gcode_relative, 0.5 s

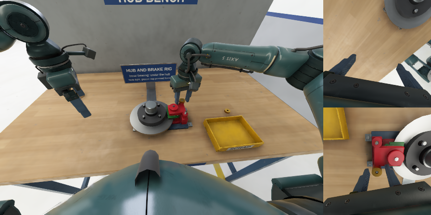R 462 -131 85, 1 0 -100, -23 97 0, 41. L 391 229 168, 0 0 -100, -87 -50 0, 110. Base. Head -5 46. Camera 110 -7 412, 69 -6 -72, -9 -100 0

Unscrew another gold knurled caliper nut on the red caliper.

T1 G91 G1 X-0.1 Y-0.3 Z0.3 A0.5 B0.2 C-60.1 S41.3
